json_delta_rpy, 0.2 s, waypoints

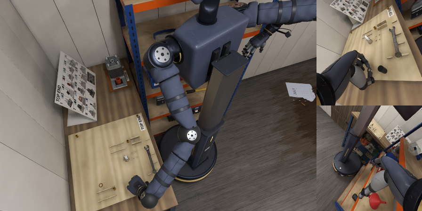R 16 -466 242, 0 0 -100, 13 99 0, 96, tips 15 -12 123, 21 106 124, 4 106 125, -13 107 122, -28 104 102. L -171 536 54, 2 0 -100, -99 -13 -2, 5, tips 17 -31 107, 18 -60 108, 6 -44 66, -10 -42 59, -22 -41 53. Base. Camera -428 561 1135, 46 -30 -83, -59 -81 -4

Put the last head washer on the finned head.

{"right": {"position": {"x": -0.2, "y": 0.0, "z": 0.4}, "rotation": {"roll": 0.1, "pitch": 0.0, "yaw": 0.3}, "thumb": {"thumb_x": 0.0, "thumb_y": 0.1, "thumb_z": 0.0}, "index": {"index_x": 0.0, "index_y": -0.1, "index_z": 0.0}, "middle": {"middle_x": 0.0, "middle_y": -0.1, "middle_z": 0.0}}, "left": {"position": {"x": 78.6, "y": -33.7, "z": 22.6}, "rotation": {"roll": -0.1, "pitch": 0.0, "yaw": -12.5}, "grip": 0.00, "thumb": {"thumb_x": 0.0, "thumb_y": -3.1, "thumb_z": -2.1}, "index": {"index_x": 1.0, "index_y": 3.9, "index_z": -1.9}, "middle": {"middle_x": 0.0, "middle_y": -0.9, "middle_z": -0.4}, "ring": {"ring_x": -0.2, "ring_y": -0.7, "ring_z": -0.5}, "little": {"little_x": 0.1, "little_y": -0.2, "little_z": -0.1}}, "base": {"forward": 0.0, "left": 0.1, "turn_left": 0.1}}
